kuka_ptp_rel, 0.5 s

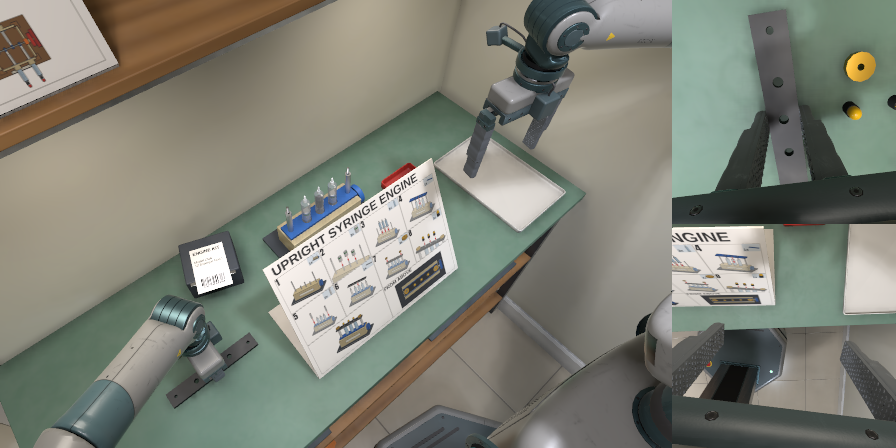R joints 121 44 -92 115 -61 97 -107, 481 -201 366, 0 0 -100, 0 -100 0, 128. L joints 98 66 -121 112 -96 67 -33, 515 419 15, 0 0 -100, 98 19 1, 33. Torso joints 679. Base. Camera 138 333 977, 49 -27 -83, -49 -87 0

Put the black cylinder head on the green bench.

L: PTP_REL {A1 -0.03, A2 0.06, A3 -0.04, A4 0.19, A5 -0.38, A6 -0.11, A7 0.24}
L: GRIP(58.6)
